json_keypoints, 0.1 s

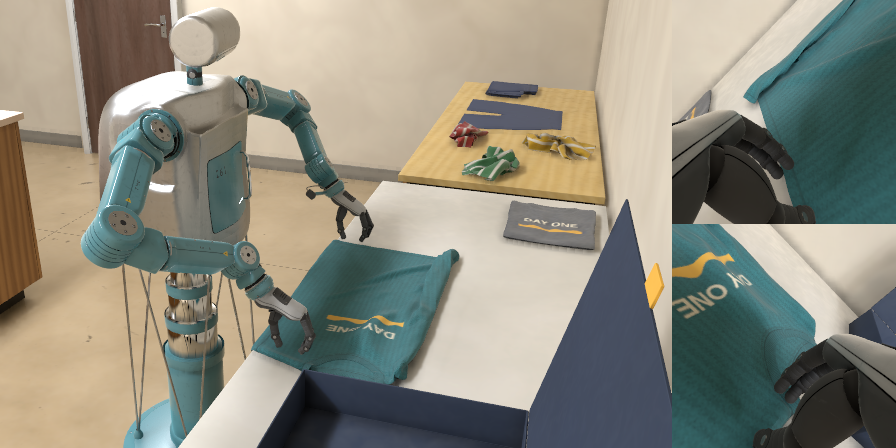R 409 -300 40, 2 0 -100, 100 1 2, 40, tips 15 19 125, 21 75 125, 4 75 126. L 378 311 40, 3 0 -100, -100 -1 -3, 41, tips 15 -19 124, 21 -74 125, 4 -75 125. Base. Camera 886 -1567 890, -26 88 -39, 96 29 1
{"right": {"points": [406.2, -300.1, 160.3, 378.9, -300.0, 39.6, 439.3, -299.5, 41.1], "thumb": [15.2, 19.3, 124.5], "index": [20.9, 74.7, 125.2], "middle": [4.0, 74.9, 125.7]}, "left": {"points": [374.9, 310.6, 160.1, 347.7, 310.3, 39.3, 408.3, 310.7, 40.9], "thumb": [15.5, -18.8, 124.2], "index": [21.0, -74.2, 125.2], "middle": [4.4, -74.6, 125.2]}, "base": [0.0, 0.0, 0.000]}

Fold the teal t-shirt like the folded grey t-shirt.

{"right": {"points": [405.4, -299.9, 159.7, 378.2, -299.8, 39.0, 438.4, -299.3, 40.4], "thumb": [15.0, 19.5, 124.5], "index": [21.0, 75.1, 125.7]}, "left": {"points": [376.3, 310.3, 159.4, 348.9, 310.0, 38.6, 409.7, 310.5, 40.2], "thumb": [15.7, -18.4, 124.2], "index": [21.0, -74.1, 125.3], "middle": [4.4, -74.5, 125.1]}}
